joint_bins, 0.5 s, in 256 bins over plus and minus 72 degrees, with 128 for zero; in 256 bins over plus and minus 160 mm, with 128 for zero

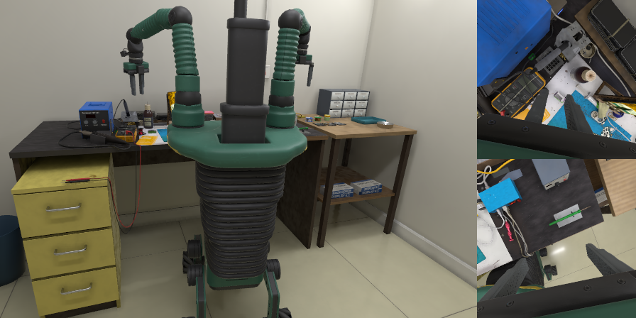R joints 13 -4 -17 100 -1 84 -29, 339 -363 1036, 0 0 -100, 0 -100 0, 110. L joints 2 8 -41 102 11 64 -8, 388 444 967, 16 3 -99, 63 -78 8, 32. Torso joints 484. Base. Camera -1207 195 1162, 93 -16 -32, -15 -99 4

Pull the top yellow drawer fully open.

128 128 128 128 128 128 128 255 123 106 132 146 114 113 156 75 128 128 128 128
